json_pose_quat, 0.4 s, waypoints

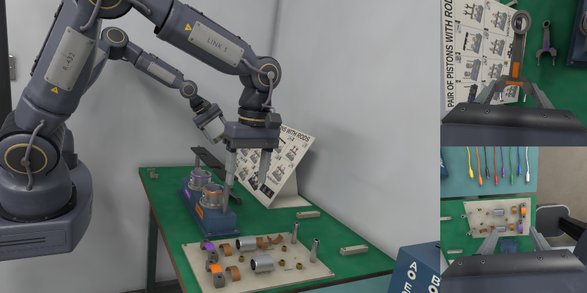R 481 -330 244, 0 0 -100, -100 0 0, 68. L 667 247 197, 61 -19 -77, -79 1 -62, 74. Base. Camera 152 -910 484, 39 88 -25, 92 -38 10
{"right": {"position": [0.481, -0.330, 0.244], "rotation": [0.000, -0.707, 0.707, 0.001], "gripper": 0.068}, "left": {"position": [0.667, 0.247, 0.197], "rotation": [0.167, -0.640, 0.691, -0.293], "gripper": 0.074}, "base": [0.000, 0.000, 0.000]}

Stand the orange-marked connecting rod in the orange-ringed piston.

{"right": {"rotation": [0.001, -0.707, 0.707, 0.001]}, "left": {"position": [0.664, 0.237, 0.246], "rotation": [0.113, -0.767, 0.485, -0.405], "gripper": 0.064}}
